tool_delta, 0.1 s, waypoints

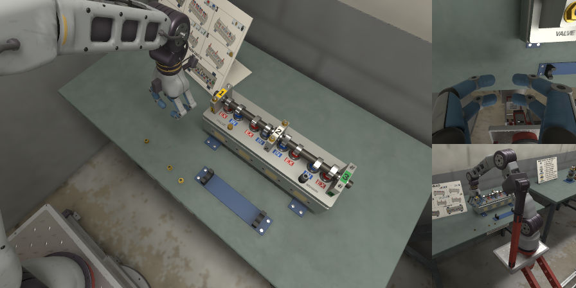R -132 590 391, -10 99 -11, 75 0 -66, 25, tips 18 -21 131, 18 21 131, -18 20 130, -18 -20 130. Base. Camera 1639, -1 91 42, 100 1 0

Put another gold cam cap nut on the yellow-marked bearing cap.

R465479526489501431499t500500500i500500500m500499500r500500500 B500500500
